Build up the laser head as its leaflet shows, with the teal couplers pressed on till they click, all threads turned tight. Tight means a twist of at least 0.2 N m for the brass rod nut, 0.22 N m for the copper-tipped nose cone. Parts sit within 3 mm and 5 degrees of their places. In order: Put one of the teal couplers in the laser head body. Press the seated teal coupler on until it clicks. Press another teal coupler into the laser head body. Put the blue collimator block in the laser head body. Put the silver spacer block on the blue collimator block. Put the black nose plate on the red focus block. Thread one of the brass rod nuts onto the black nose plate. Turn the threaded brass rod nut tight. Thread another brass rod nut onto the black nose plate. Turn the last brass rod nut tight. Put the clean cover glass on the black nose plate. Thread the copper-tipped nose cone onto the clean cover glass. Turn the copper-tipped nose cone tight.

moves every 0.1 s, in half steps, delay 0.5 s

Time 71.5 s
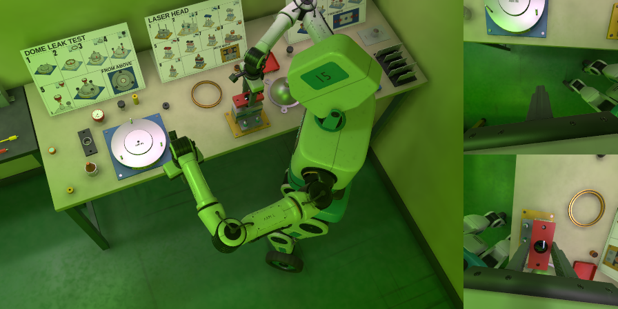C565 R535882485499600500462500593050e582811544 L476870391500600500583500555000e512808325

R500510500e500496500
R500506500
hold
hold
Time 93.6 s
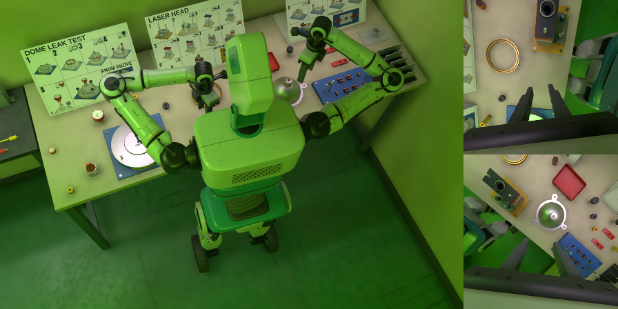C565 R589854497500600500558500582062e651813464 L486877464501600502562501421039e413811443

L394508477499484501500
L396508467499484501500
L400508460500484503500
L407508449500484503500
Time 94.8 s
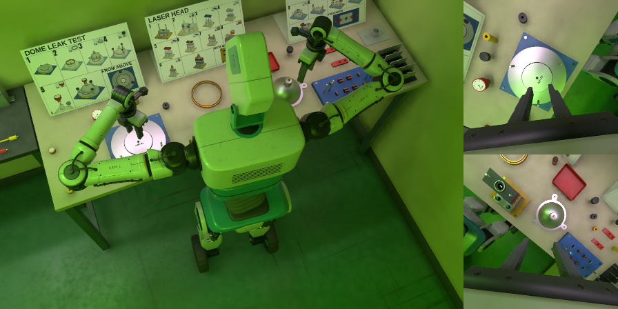C565 R589854497500600500558500582062e651813464 L421883439500600501586500449039e395824368

L413508435499484501500
L410508438499482501500e528506465
L409508439499482501500e520508477
L409510442499482501500e512504487
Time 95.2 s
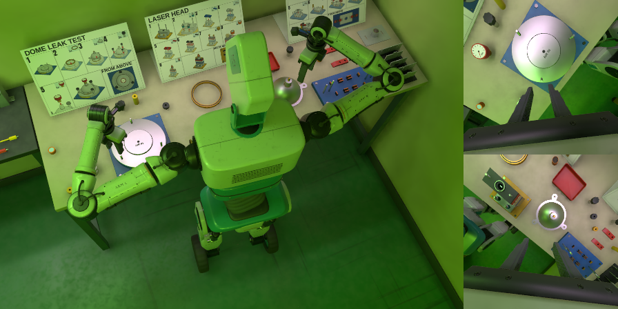C565 R589854497500600500558500582062e651813464 L403884423500600501591500460039e405828348

L408516448500484503500e504500496
L415534452500484503500e501500499
L426556459499486501500e499500501
L447576470499490501500e497500503
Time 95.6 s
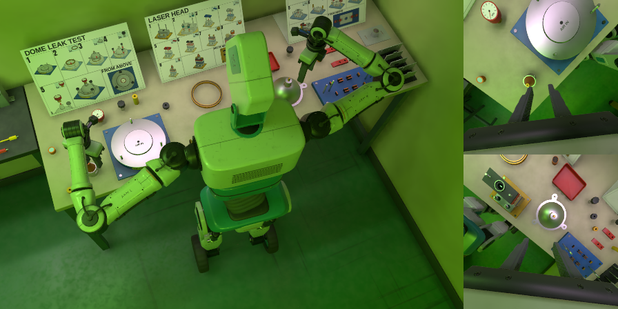C565 R589854497500600500558500582062e651813464 L384886409501600501596499472039e411829340

L468586485500494503500e495506507
L485572495
L496548501
L501524501
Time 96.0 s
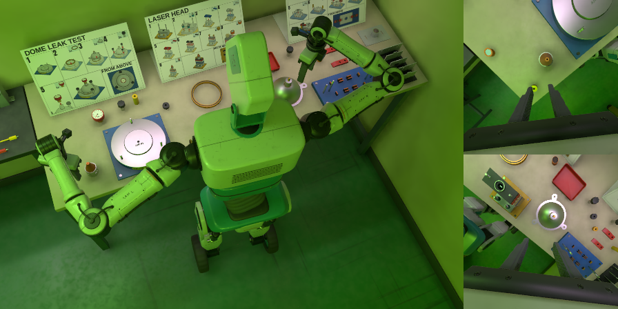C565 R589854497500600500558500582062e651813464 L366893398501600500599499483039e412829339

hold
hold
hold
L500512500
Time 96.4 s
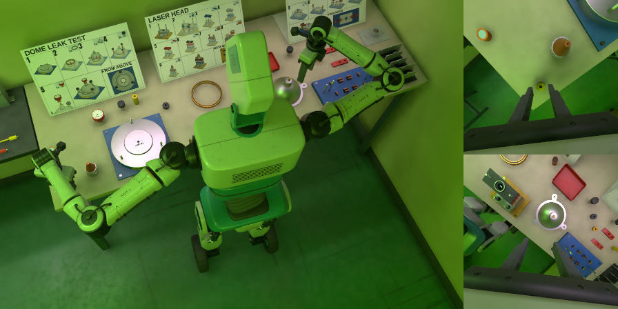C565 R589854497500600500558500582062e651813464 L361909395500600500599500486039e411830340

L499522499499500499500
L499524499
L500518500
L500510500
L500504500
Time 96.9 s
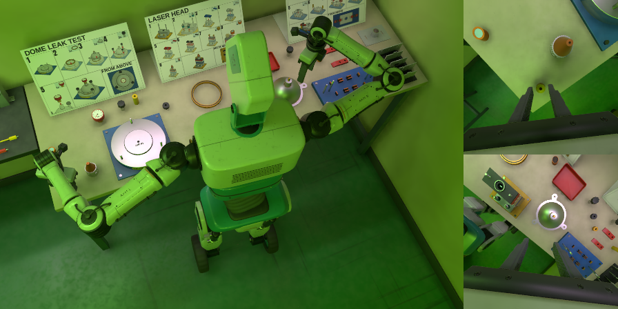C565 R589854497500600500558500582062e651813464 L361910396500600500599500486039e411830340

hold
L500500500500500500474
hold
hold
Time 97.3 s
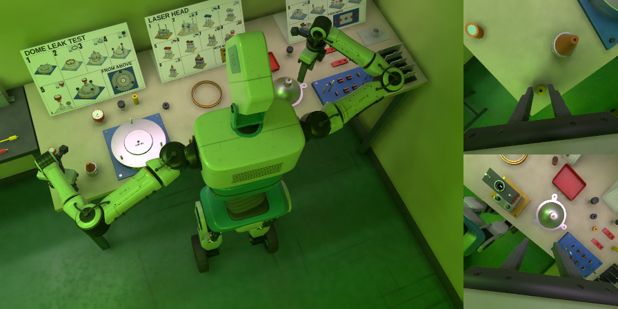C565 R589854497500600500558500582062e651813464 L361914395500600500599499486039e410830341

hold
hold
hold
hold
hold
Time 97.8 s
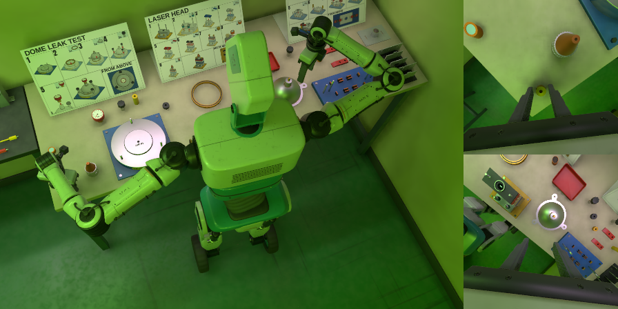C565 R589854497500600500558500582062e651813464 L361914395500600500599500486039e410830341

L500480500
L500456500e508502491
L504428502e508502491
L510408505500498500500e508498491
L526404514500492500500e505490493
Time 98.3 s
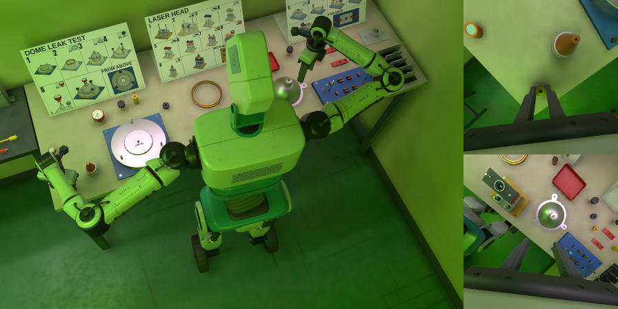C565 R589854497500600500558500582062e651813464 L361914395500600500599500486025e410830341

L547412523499484499500e501496499
L569434535499480499500
L584456546499476499500
L593476551499472499500e494498505
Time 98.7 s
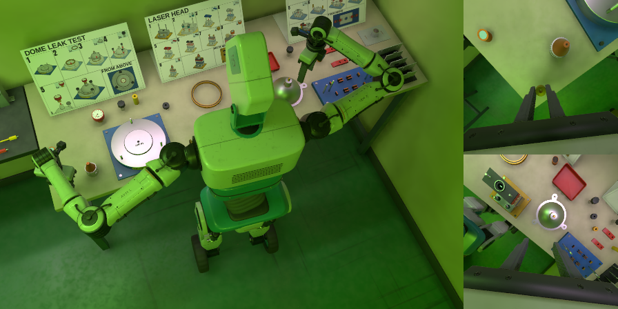C565 R589854497500600500558500582062e651813464 L362900396500600500599500486025e412830339

L596488557501470499500e488504516
L594492561501470499500e480502526
L591492563500472497500e471494534
L590494568500472497500e463490546
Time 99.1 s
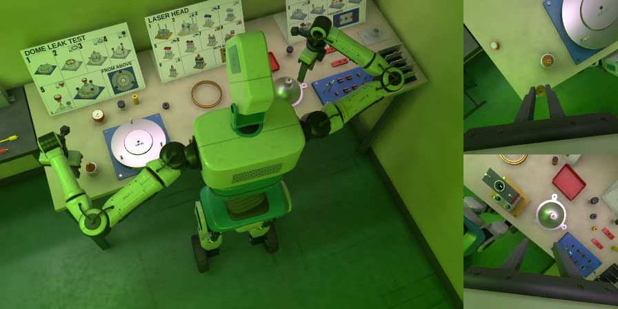C565 R589854497500600500558500582062e651813464 L376885403499600500600501501025e412829339

L585494572501472499500e458490558
L582492574501472499500e454486575
L579492577500472497500
L577492581501474499500
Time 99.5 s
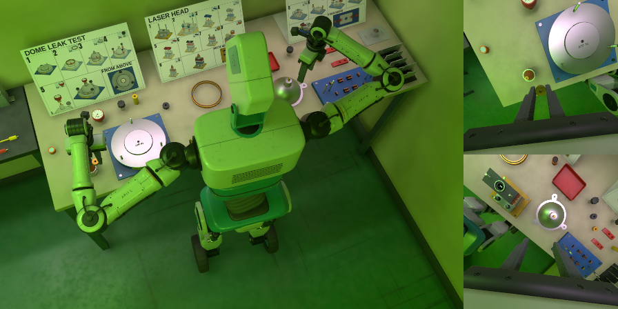C565 R589854497500600500558500582062e651813464 L398883418499600499597501525025e408828343

L576494580501474499500
L582494574501472499500
L587492567501472499500
L591492558501474499500
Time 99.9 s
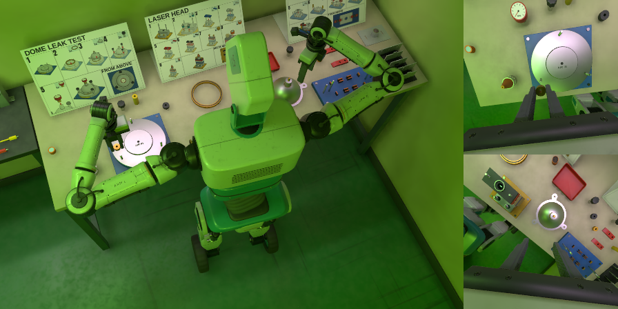C565 R589854497500600500558500582062e651813465 L415881434500600499589501545025e398825360

L596492551501472499500e503476612
L599492543501472499500
L603492534501474499500
L606492526500474497500
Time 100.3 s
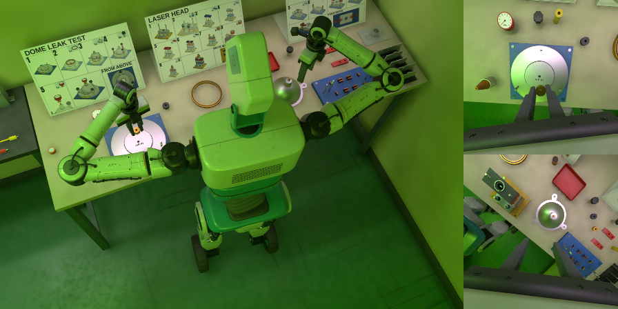C565 R589854497500600500558500582062e651813465 L431880448499600500580501560025e392821385

L606492520500474497500
L606492520500474500500e555472607
L608492522500474500500e565470603
L606492526500472497500e577476595
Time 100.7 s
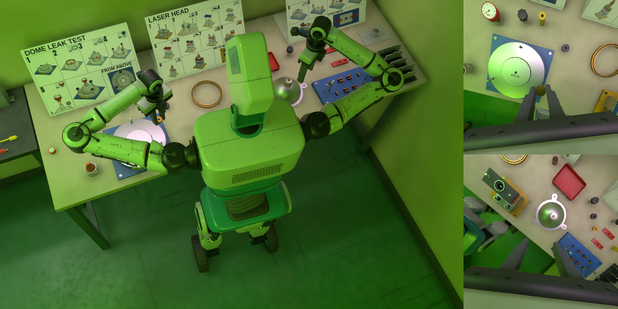C565 R589854497500600500558500582062e651813465 L453878458499600500567500575025e395816411

L605492527500472497500
L604492530501472499500
L604492533501472499500
L603492534501470499500
